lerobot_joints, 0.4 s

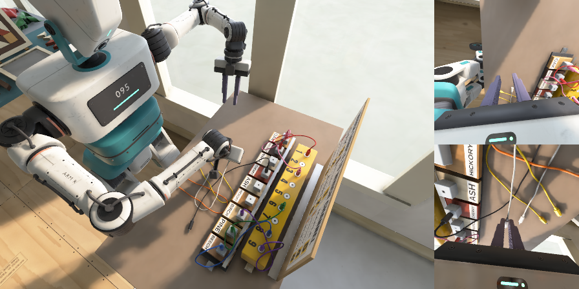R joints 79 6 -91 85 88 -63 -22, 414 147 53, -6 43 -90, -99 -14 0, 11. L joints 109 98 -100 132 104 -86 -40, 302 333 149, 7 -25 -97, 97 26 0, 33. Torso joints 341. Base. Camera 655 -271 788, -35 49 -80, 84 53 -4
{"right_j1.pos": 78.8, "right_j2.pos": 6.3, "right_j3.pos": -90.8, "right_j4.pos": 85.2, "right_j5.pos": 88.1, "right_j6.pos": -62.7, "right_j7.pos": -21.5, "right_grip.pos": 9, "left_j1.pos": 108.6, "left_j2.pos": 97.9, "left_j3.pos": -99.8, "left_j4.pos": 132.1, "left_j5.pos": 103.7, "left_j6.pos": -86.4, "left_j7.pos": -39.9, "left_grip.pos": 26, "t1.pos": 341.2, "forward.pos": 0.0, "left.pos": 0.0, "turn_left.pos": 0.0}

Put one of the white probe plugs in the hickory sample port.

{"right_j1.pos": 88.0, "right_j2.pos": -4.4, "right_j3.pos": -92.5, "right_j4.pos": 72.5, "right_j5.pos": 93.2, "right_j6.pos": -82.1, "right_j7.pos": -42.2, "right_grip.pos": 0, "left_j1.pos": 108.6, "left_j2.pos": 97.9, "left_j3.pos": -99.8, "left_j4.pos": 132.1, "left_j5.pos": 103.7, "left_j6.pos": -86.4, "left_j7.pos": -39.9, "left_grip.pos": 26, "t1.pos": 341.2, "forward.pos": 0.0, "left.pos": 0.0, "turn_left.pos": 0.0}
